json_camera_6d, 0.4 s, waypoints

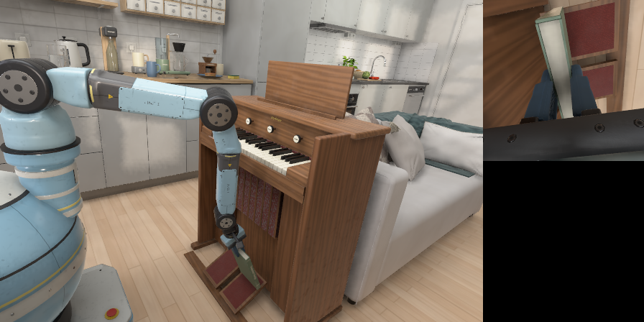R -10 396 1206, 25 80 54, -78 50 -38, 21. Camera 1106, 7 -93 -35
{"arm": {"position": [-0.010, 0.396, 1.206], "rotation": [0.571, 0.328, -0.752, -0.781, 0.498, -0.376], "gripper": 0.021}}

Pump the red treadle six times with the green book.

{"arm": {"position": [0.014, 0.429, 1.239], "rotation": [0.571, 0.328, -0.752, -0.790, 0.469, -0.395], "gripper": 0.000}}
